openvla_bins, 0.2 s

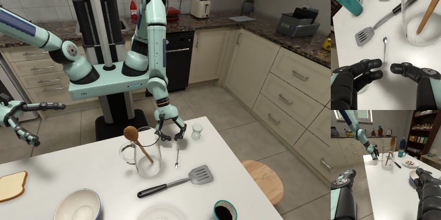R -461 47 678, 95 28 15, -9 68 -73, 152, tips 0 -92 177, 15 90 178, -15 90 178. L 40 144 843, 27 94 21, -94 22 25, 17, tips 0 22 158, 15 -18 160, -15 -18 160. Camera 720, 2 -75 -66

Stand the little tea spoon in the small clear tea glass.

128 128 128 128 128 128 255 128 128 128 128 128 128 128 128 128 130 130 128 134 126 130 29 128 128 128 128 127 128 128 127 128
